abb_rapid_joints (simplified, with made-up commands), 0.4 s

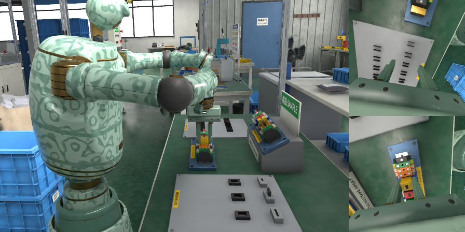R joints 97 22 -91 102 -130 107 137, 473 -54 68, 0 0 -100, -100 2 0, 26. L joints 100 55 -88 112 126 -112 3, 477 253 110, 0 0 -100, -100 1 0, 60. Torso joints 245. Base. Camera 445 -1066 427, -7 96 -26, 100 7 -3
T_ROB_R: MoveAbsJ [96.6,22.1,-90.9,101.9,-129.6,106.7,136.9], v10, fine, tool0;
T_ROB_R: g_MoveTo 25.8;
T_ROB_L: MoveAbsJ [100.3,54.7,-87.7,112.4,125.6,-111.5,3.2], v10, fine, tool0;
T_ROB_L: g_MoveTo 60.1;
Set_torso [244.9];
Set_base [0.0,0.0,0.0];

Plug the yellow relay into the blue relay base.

T_ROB_R: MoveAbsJ [95.0,22.0,-91.7,101.2,-130.4,105.5,137.1], v30, fine, tool0;
T_ROB_R: g_MoveTo 15.8;
T_ROB_L: MoveAbsJ [100.4,54.6,-87.7,112.2,125.7,-111.6,3.1], v10, fine, tool0;
Set_base [0.1,-0.2,0.0];
